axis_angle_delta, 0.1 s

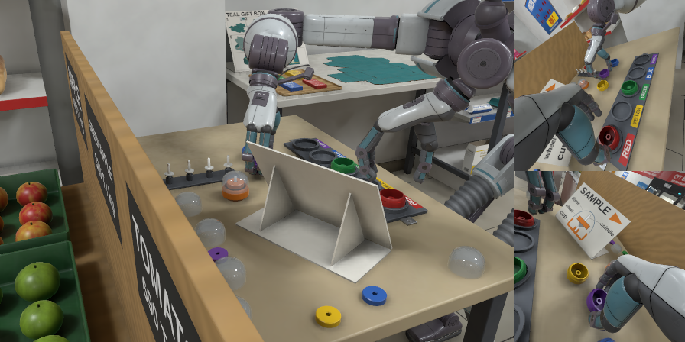R 779 -22 28, 0 0 -100, 65 76 0, 49, tips 22 23 153, 30 93 154, 6 92 154. L 612 230 83, 0 0 -100, -77 64 0, 68, tips 21 -14 153, 30 -101 155, 6 -102 155. Base. Camera 1214 885 477, -38 -82 -43, -91 42 1

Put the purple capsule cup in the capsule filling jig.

right position: -1.1 -0.6 1.4; rotation: 0.00 0.00 -1.00 0.5; gripper: 3.4; thumb: 0.1 1.4 -0.2; index: 0.0 -1.0 -0.2; middle: 0.0 -0.5 -0.1
left position: 0.0 0.0 0.0; gripper: 6.8; thumb: 0.0 0.0 0.0; index: 0.0 0.0 0.0; middle: 0.0 -0.1 0.0
base: 0.0 0.0 0.0
